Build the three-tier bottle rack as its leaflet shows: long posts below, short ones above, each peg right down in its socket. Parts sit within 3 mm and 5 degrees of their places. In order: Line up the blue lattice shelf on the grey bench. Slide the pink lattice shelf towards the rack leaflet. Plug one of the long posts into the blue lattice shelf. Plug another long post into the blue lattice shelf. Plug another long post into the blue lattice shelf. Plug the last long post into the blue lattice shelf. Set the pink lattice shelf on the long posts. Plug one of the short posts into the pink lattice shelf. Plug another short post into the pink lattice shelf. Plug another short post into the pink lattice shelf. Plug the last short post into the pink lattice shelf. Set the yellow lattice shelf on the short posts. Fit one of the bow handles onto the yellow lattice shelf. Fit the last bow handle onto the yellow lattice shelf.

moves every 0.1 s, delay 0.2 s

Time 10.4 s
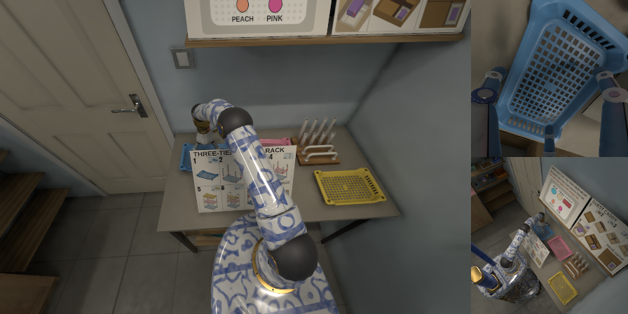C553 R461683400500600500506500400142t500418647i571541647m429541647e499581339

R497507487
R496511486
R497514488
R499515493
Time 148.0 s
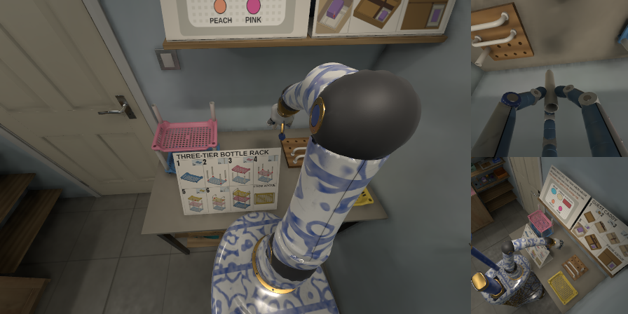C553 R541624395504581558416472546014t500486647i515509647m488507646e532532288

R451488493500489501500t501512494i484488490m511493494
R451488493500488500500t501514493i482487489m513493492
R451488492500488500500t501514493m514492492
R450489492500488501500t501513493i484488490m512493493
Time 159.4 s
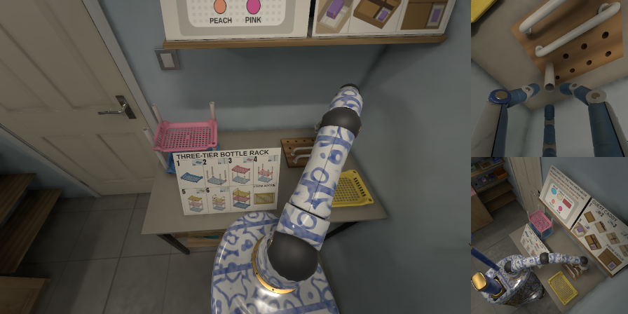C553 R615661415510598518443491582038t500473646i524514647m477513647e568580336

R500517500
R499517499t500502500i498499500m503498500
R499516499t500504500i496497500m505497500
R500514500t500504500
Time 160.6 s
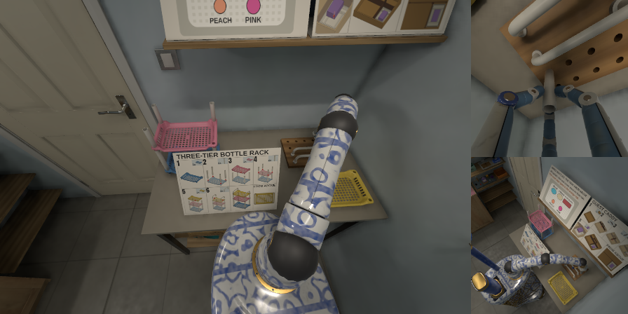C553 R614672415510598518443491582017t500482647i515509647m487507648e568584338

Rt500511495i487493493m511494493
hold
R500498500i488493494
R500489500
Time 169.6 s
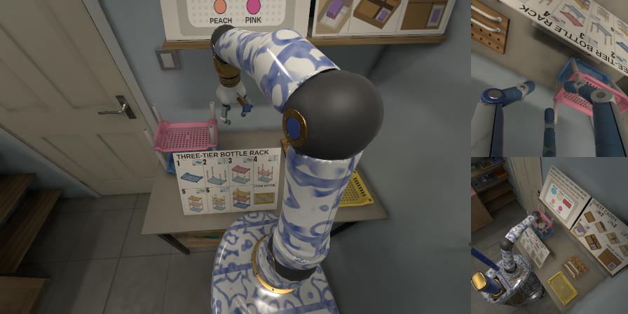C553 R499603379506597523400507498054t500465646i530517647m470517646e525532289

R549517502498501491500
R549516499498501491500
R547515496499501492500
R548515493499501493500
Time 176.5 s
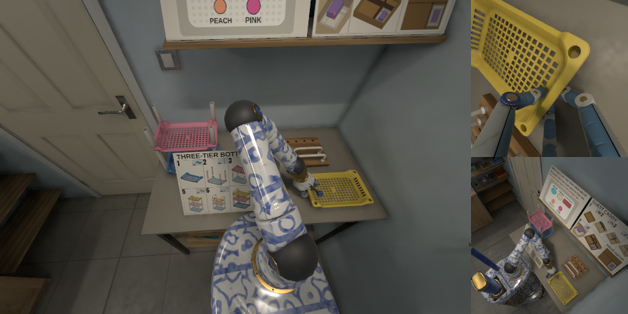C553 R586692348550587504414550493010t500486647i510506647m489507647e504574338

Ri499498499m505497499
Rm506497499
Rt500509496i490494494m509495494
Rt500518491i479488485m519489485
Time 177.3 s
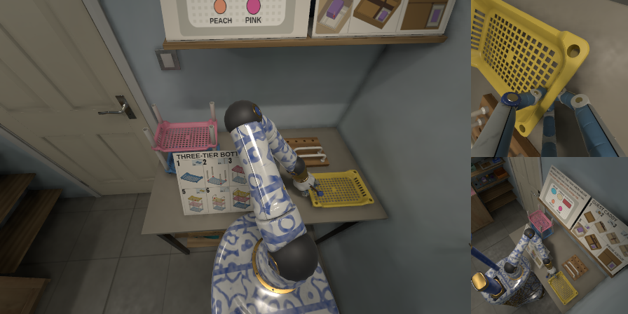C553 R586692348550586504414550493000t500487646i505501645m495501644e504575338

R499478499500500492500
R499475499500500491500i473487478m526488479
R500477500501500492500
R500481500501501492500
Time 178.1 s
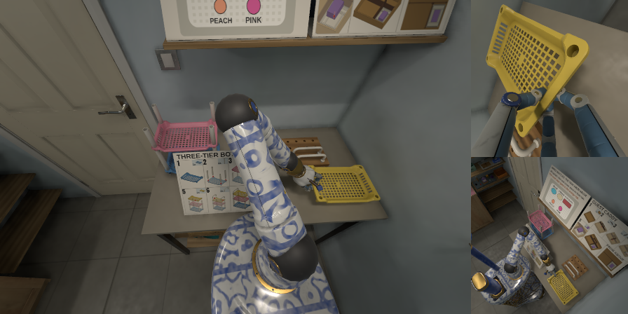C553 R586677348564576505424565495000t500487646i505501645m495501644e500564329

R500499500
hold
hold
R498492500499500499500i473486477
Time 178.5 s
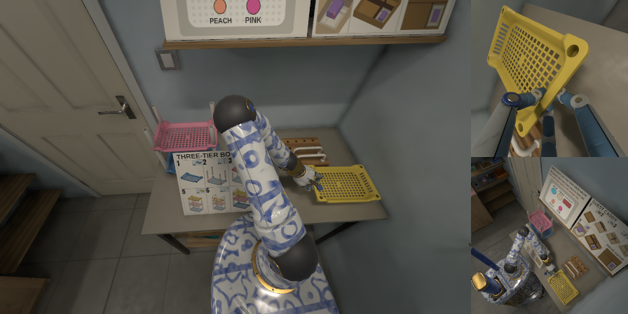C553 R586677348565576505425565494000t500488646i505501645m495501644e499565328

R496481501
R494468501500500498500i473486478
R491458501499500498500
R490453502499500498500
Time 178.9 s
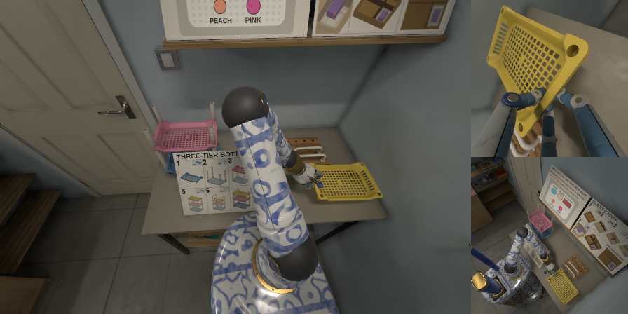C553 R585671348566575505425566494000t500487646i505501645m495501644e504558325

R491451503499500498500
R491451506498500497500
R491450509
R492451511
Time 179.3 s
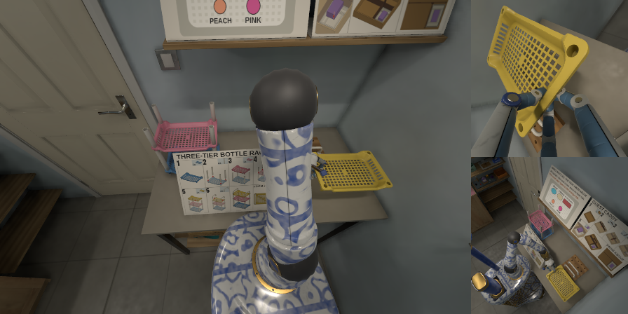C553 R581653349567574505427568493000t500488646i505501645m495501644e516540305

R493452514
R494453517
R494452519i473486477
R495454519
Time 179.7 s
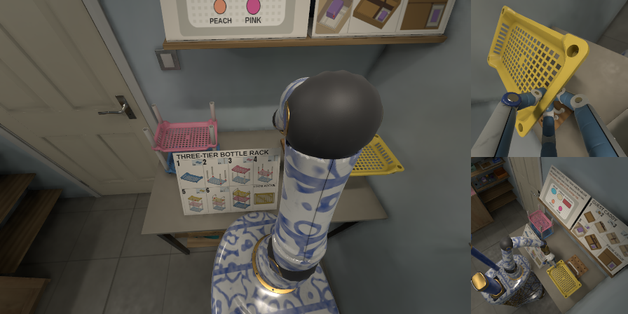C553 R577628355568573504428569493000t500487646i505501645m495501644e524532289

R495456519
R496466516
R497477511
R499486507
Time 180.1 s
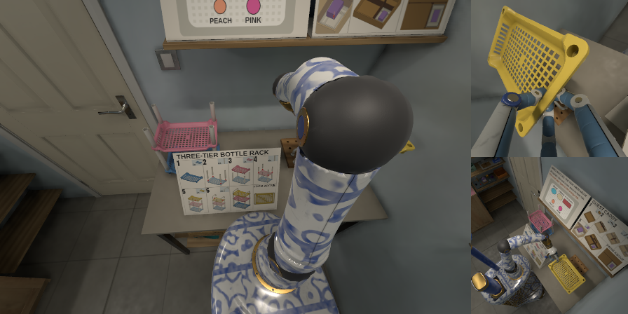C553 R575609362569573504428569493000t500487646i505501645m495501644e527531284

R500493504
hold
hold
hold
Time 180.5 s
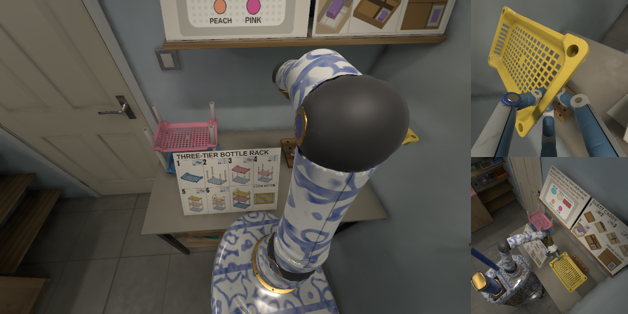C553 R575604365569572504428569493000t500487646i505501645m495501644e527531285

hold
B500503500
B500508500
B500512500
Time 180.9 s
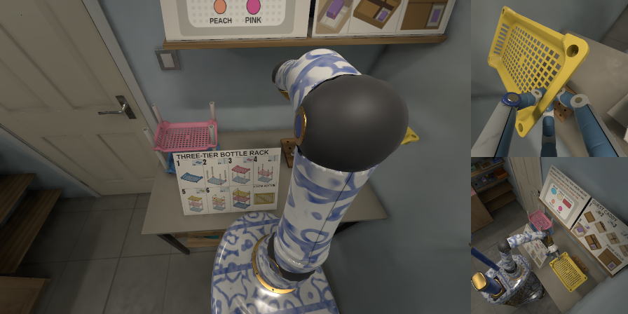C553 R575604365569572504428569493000t500487646i505501645m495501644e527531285

B499516500
B499520500
B500525500
B500529500
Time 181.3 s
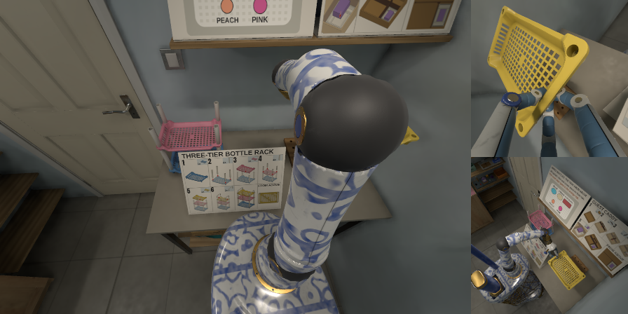C553 R575604365569572504428569493000t500487646i505501645m495501644e528531285

B499532500
B499535500
B499539500
B499541500
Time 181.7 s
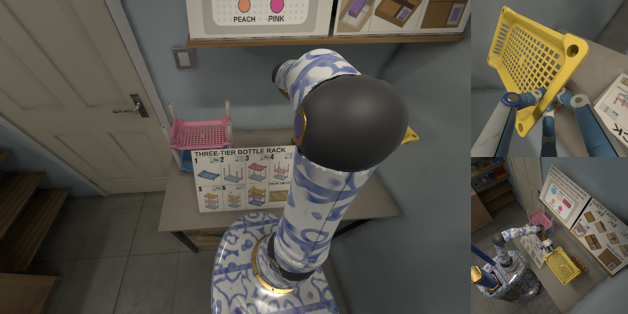C553 R575604365569572504428569493000t500487646i505501645m495501644e529531285

B499545500
B499547500
B499549500
B499551500
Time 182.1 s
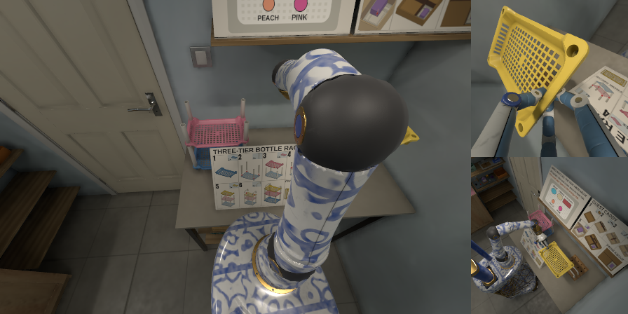C553 R575604365569572504428569493000t500487646i505501645m495501644e529531285

B498551500
B498553500
B499554500
B499554500
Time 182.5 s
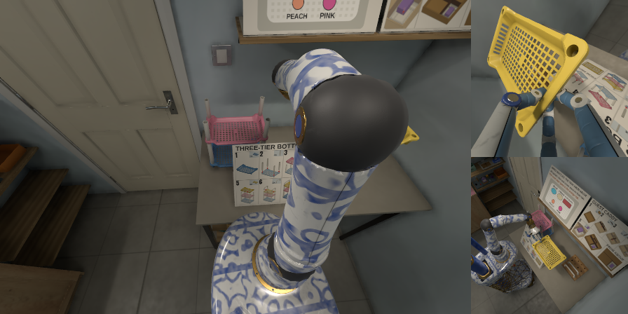C553 R575604365569572504428569493000t500487646i505501645m495501644e530531285

B499554500
B499553501
B499553500
B499550500
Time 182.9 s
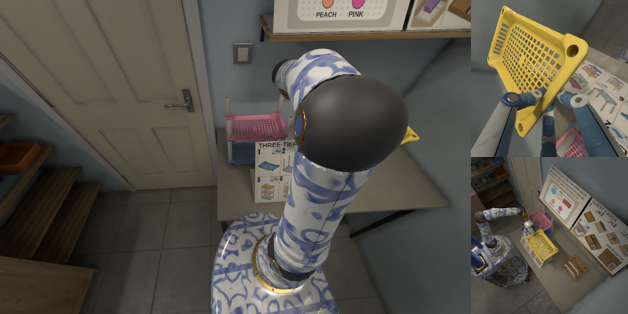C553 R575604365569572504428569493000t500487646i505501645m495501644e530531286

B498549500
B498547500
B499546500
B499542500
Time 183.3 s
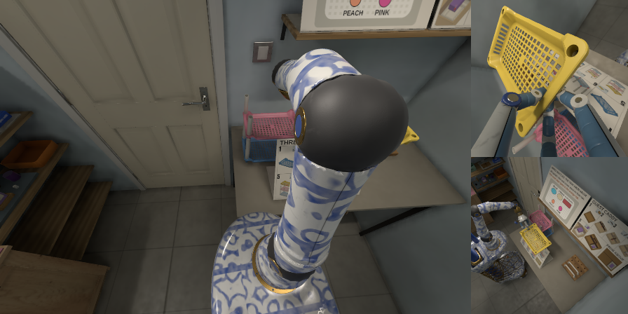C553 R575604365569572504428569493000t500487646i505501645m495501644e529531285

B499540500
B499536500
B500533500
B500529500
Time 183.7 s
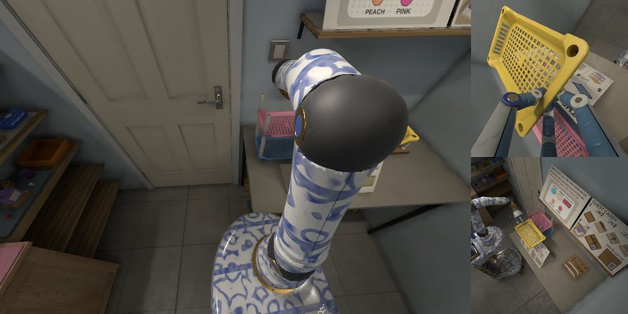C553 R575604365569572504428569493000t500487646i505501645m495501644e529531285

B499525500
B499522500
B500517500
B500513500
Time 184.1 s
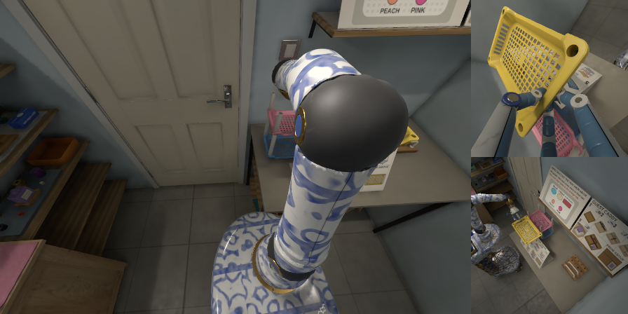C553 R575604365569572504428569493000t500487646i505501645m495501644e528531285

B500508500
B500504500
hold
hold
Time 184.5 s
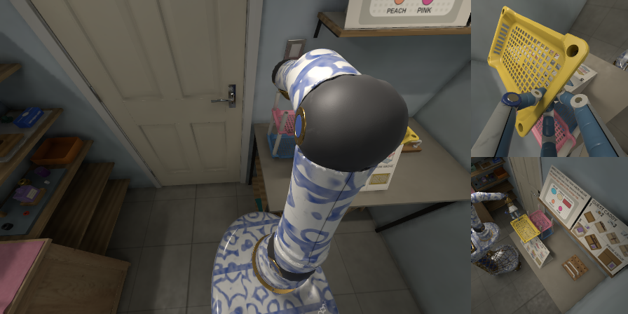C553 R575604365569572504428569493000t500487646i505501645m495501644e527531285

hold
R498497509
R495495521500500499500
R493494533500500498500
R491493540
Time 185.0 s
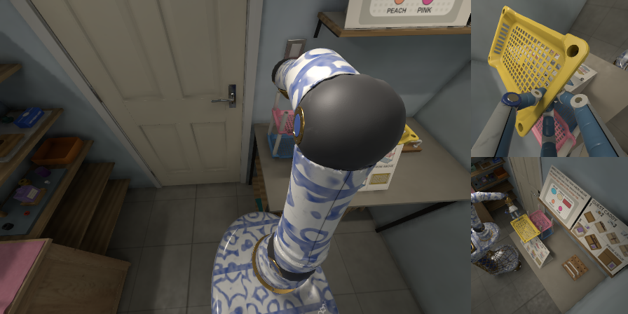C553 R574603366569572504428569493000t500487646i505501645m495501644e526532287

R490497544500500498500
R490503547501500497500
R490508547
R491510545501499498500
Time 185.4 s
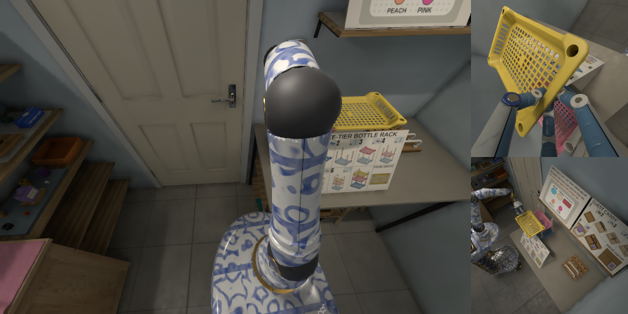C553 R571601383571571503430571493000t500487646i505501645m495501644e519537302

R493509539
R493507534
R493505532
R493504531501499499500
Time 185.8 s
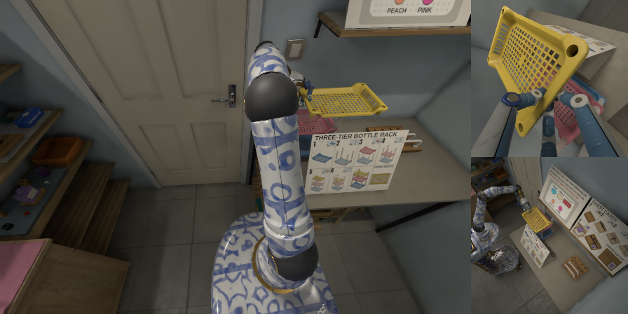C553 R566605402572569504431572493000t500487646i505501645m495501644e515549319

R495504526
R497502519
R498501511
R499500505
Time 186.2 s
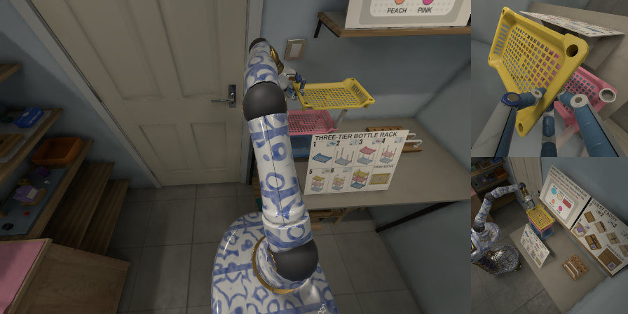C553 R564608415572569504432573493000t500487646i505501645m495501644e515560331

hold
hold
R494501500
R487502501
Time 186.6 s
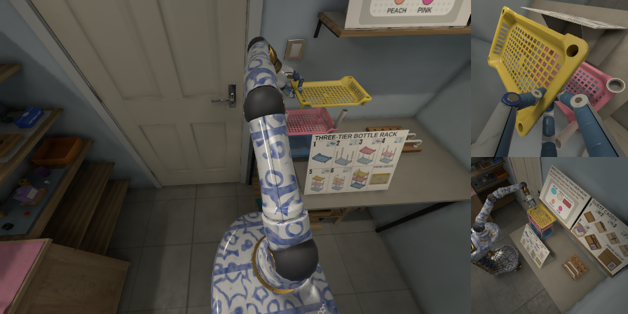C553 R563608418572569505432573493000t500487646i505501645m495501644e516563334

R483502501500500500500
R483503501
R484503501500499501500
R483503501
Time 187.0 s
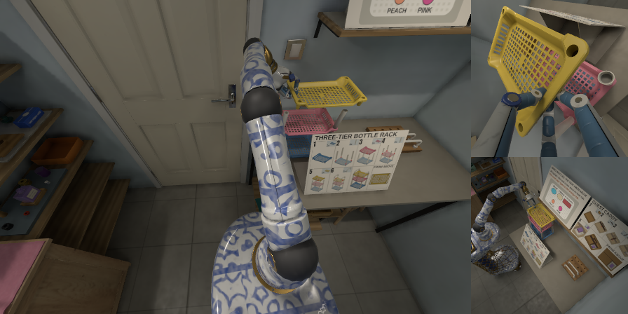C553 R558609419572569505431572493000t500487646i505501645m495501644e514564334

R485502500
R488502501500500500500
R492501501
hold
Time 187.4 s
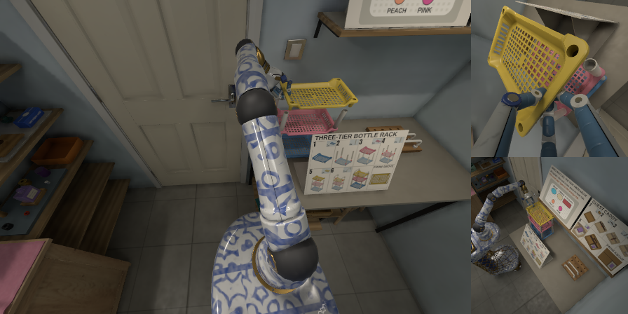C553 R551610419571570505431572492000t500487646i505501645m495501644e511565334

R499500500
hold
hold
hold
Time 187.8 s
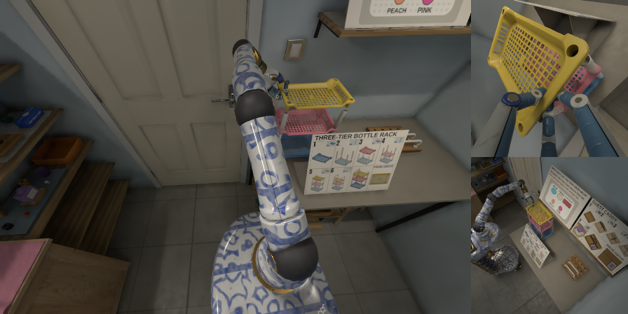C553 R549611419571570505430571492000t500487646i505501645m495501644e511566334

R500500499
R500502499500499500500
R500504499
R500505499500500500500
R500505500
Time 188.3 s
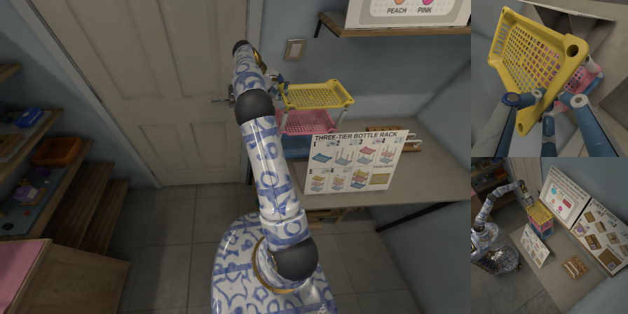C553 R549612419571570506430571491000t500487646i505501645m495501644e510565334

R500505500
R500505500
R500505500
R500505500
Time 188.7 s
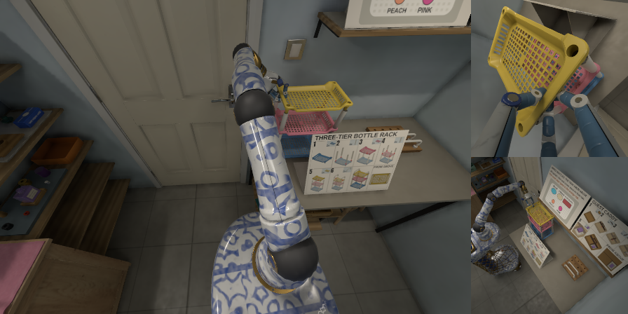C553 R549614419571570506430571492000t500487646i505501645m495501644e510565334

R500505500
R500505500
R500505500
R500504499t500522487
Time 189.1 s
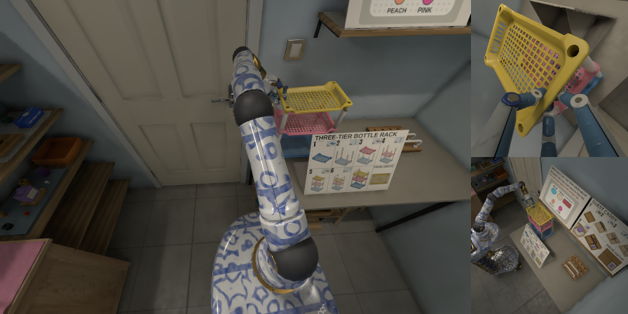C553 R549616419571570506430571492000t500488646i505501645m495501644e510566334

R500499500
Rt500523486i473487478
R501500500
hold
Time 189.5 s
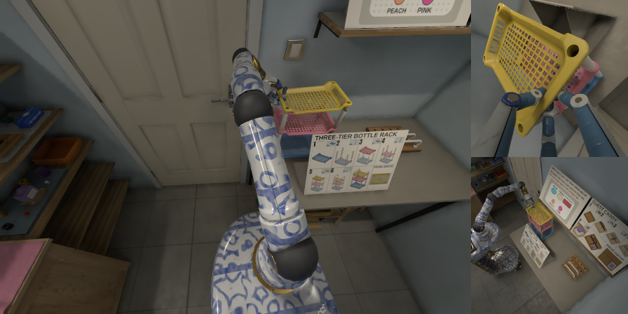C553 R549617419571570506430571492000t500487646i505501644m495500644e510566334

hold
hold
R500493499
R501486500
R507485500500500501500
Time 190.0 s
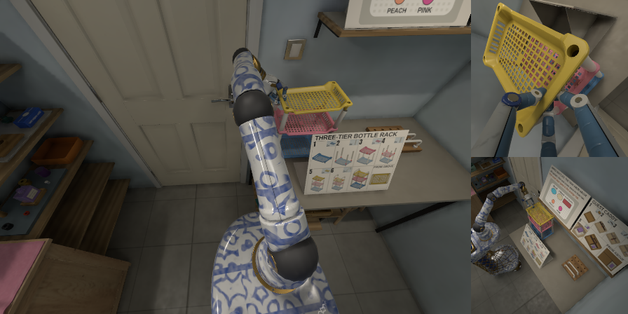C553 R549617419571570506430571492000t500487646i505501645m495500644e510566334

R512488501
R516490501
R518492502500500500500
R519492502
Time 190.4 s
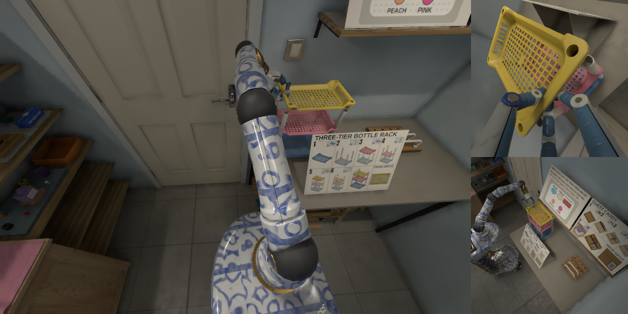C553 R551612419570571506429570491000t500487646i505501645m495500644e512565334

R520492501500500501500
R517493501
R514494501
R509497501
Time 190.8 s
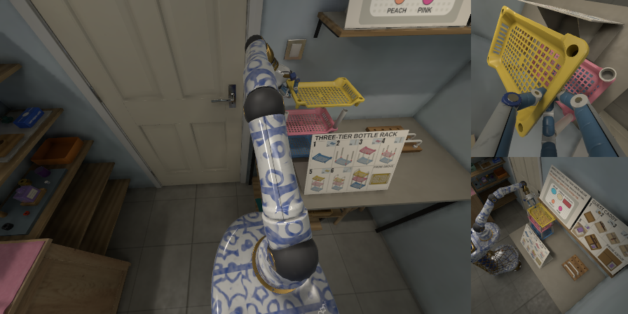C553 R560608420569572505428569491000t500487646i505501645m495500644e517564335

R505498501
R501499500
hold
hold
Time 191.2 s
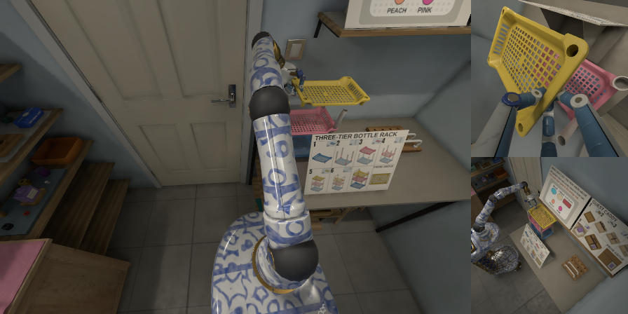C553 R564607420569572505428569491000t500487646i505501645m495500644e519564335

hold
R493501499
R486503498499501499500
R482504498
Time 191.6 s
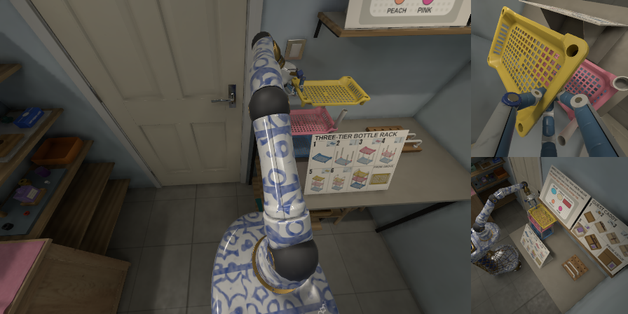C553 R564607420569572506428569491000t500487646i505501645m495500644e519564335

R482505498
R482505497500500499500
R482504497
R483504498500500499500
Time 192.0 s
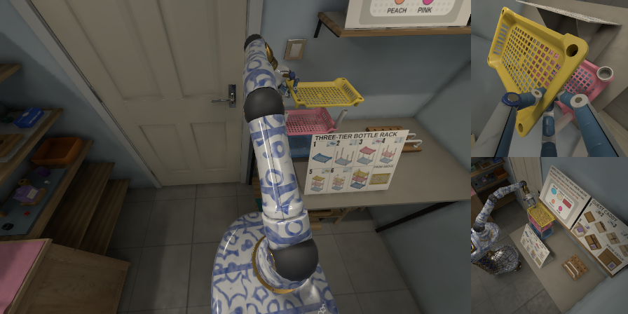C553 R557609419569572504429570491000t500487646i505501645m495501644e515565335

R487503499500501499500
R492501499
R496501500
hold
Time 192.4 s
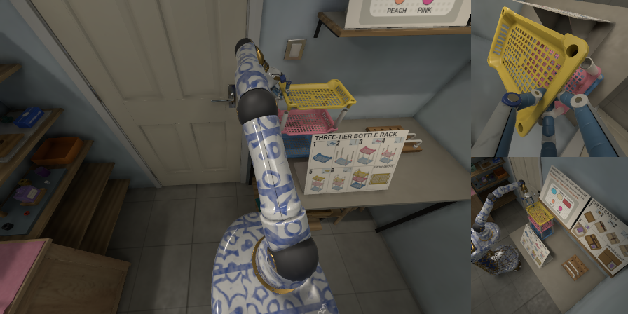C553 R550611419570571504429570492000t500487646i505501645m495501644e512566334

hold
hold
R501500499500500499500
R501502499500499498500
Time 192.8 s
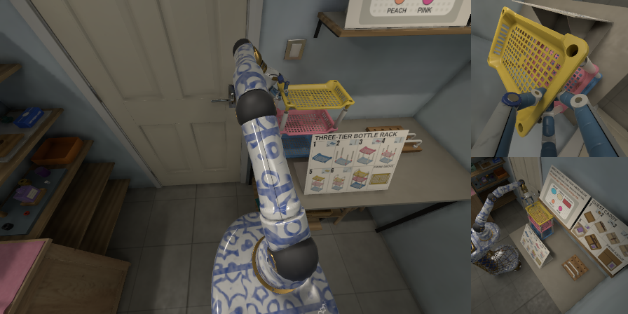C553 R549611419570571504429570492000t500487646i505501645m495500644e511566335

R500504499
R500504499
R500504500
R500505500501500500500
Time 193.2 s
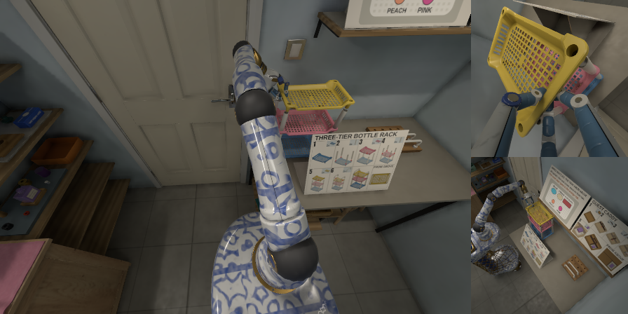C553 R549612418571570505430571491000t500487646i505501645m495501644e511565334

R500506500
R500505500
R500505500
R500505500
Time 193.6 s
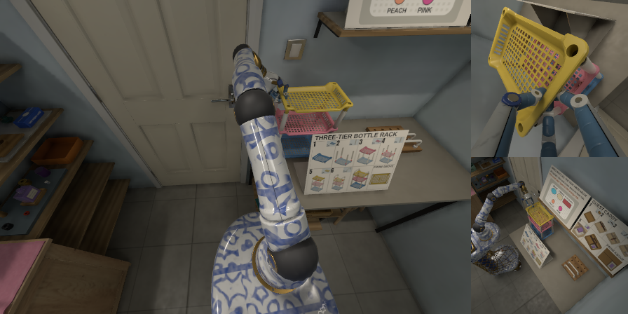C553 R549614418571570505430571492000t500487646i505501645m495500644e510565334

R500505500
R500505500
R500504500
R500499500
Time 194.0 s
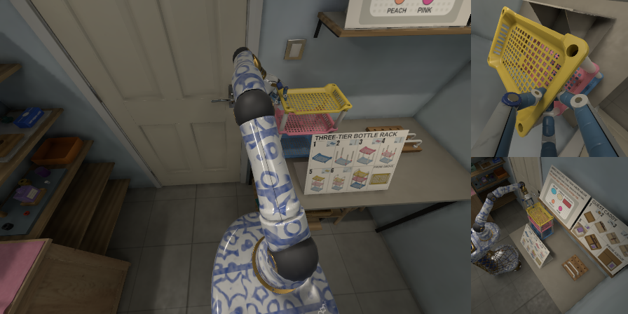C553 R549617418571570505430571492000t500487646i505501645m495500644e510566334

R500499500
hold
hold
hold
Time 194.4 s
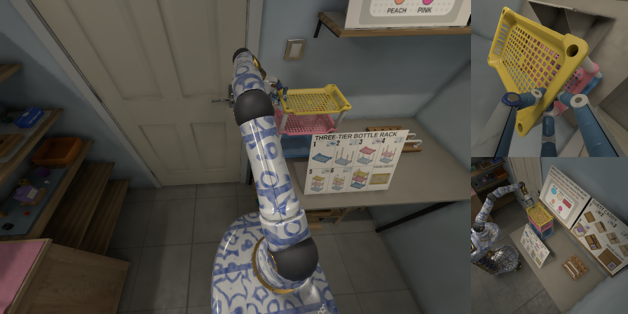C553 R549617418571570505430571492000t500487646i505501644m495500644e510566334

hold
Rt500521488i475488481m523489482
R500499499500500501500t500510495i488494492m511495493
R500499499500500503500t500499500i500499500m500500501
R500499500500500504500i501500500m499500500
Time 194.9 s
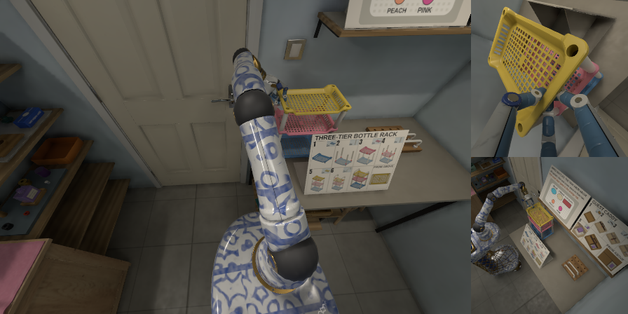C553 R549617418571570505430571492000t500487646i505501645m495500644e510566334

R499498500500500504500t500499500i501501500m499501500
R499498500500500504500t500499499i501501499m499501499
R500498500500500504500t500497499i503502499m497502499
R500498500500500504500t500490499i511507501m490507501
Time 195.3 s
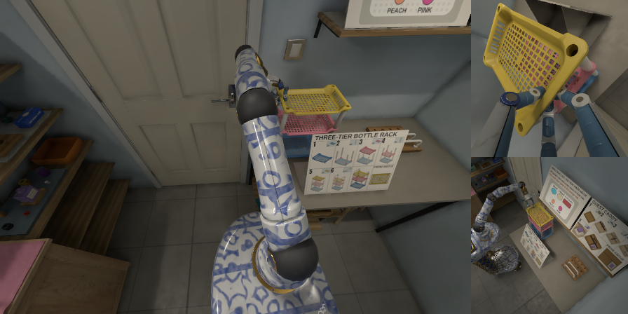C553 R548617418567575505426567492004t500484647i507502645m493502645e512565334

R499499500500500504500t500486500i517511502m485511502
R499499500500500504500t500484500i519513501m482512502
R500499500500500505500t500489500i514510500m485510501
R500498500500501505500t500495500i508506500
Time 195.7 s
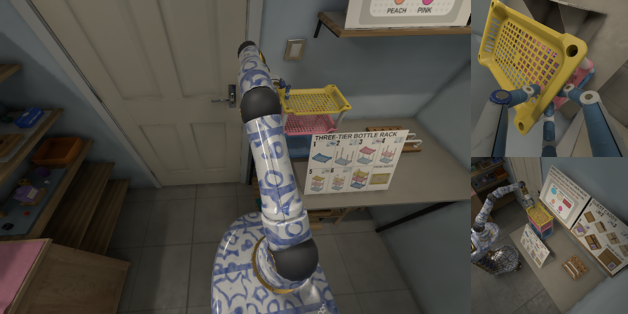C553 R548617418562578505422562492030t500472646i519510646m482510646e514564334

R500498499500501504500
R499499499500500504500
R499499500500500504500
R500498500500500504500
